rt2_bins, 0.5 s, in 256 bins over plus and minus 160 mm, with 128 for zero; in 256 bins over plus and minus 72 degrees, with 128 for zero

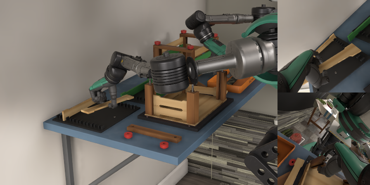R 353 -127 122, -1 0 -100, -100 1 1, 42, tips 15 19 124, 23 76 126, 7 76 125, -10 40 62, -21 39 56. L 653 212 44, 0 0 -100, -99 14 0, 13, tips 18 -27 106, 18 -65 108, 6 -45 63, -10 -43 56, -22 -42 51. Base. Camera -284 1435 667, 51 -79 -35, -84 -54 -3

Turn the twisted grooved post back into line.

0 128 128 146 128 128 128 142 128 128 128 128 128 128 128 128 128 128 128 130 129 128 131 128 128 128 128 128 128 255 128 128 128 128 128 128 128 128 128 128 128 128 128 128 128 128 128 128
